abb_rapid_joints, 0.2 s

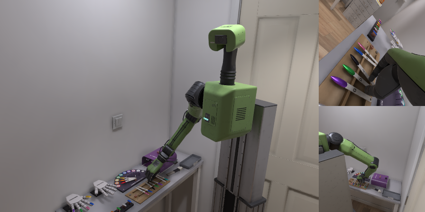R joints -46 42 80 11 15, 183 -447 38, 18 -26 -95, 93 37 8, 4, tips 15 33 124, 16 60 125, 6 44 74, -10 40 66. Torso joints 911. Base. Camera 802 750 902, -47 -84 -26, -88 48 3
MoveAbsJ [-46.2,41.9,79.9,11.4,15.3], vmax, fine, tool0;
g_MoveTo 4.2;
Set_thumb [15.2,32.8,124.3];
Set_index [15.6,60.2,125.3];
Set_middle [6.1,43.9,74.1];
Set_ring [-9.9,40.2,66.1];
Set_torso [910.8];
Set_base [0.0,0.0,0.0];

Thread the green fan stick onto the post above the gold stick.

MoveAbsJ [-45.0,40.4,78.2,12.2,13.8], vmax, fine, tool0;
Set_thumb [15.3,32.7,124.3];
Set_index [15.5,60.7,125.3];
Set_middle [5.6,44.0,73.9];
Set_ring [-9.9,40.2,66.2];
Set_base [-0.1,0.0,0.0];
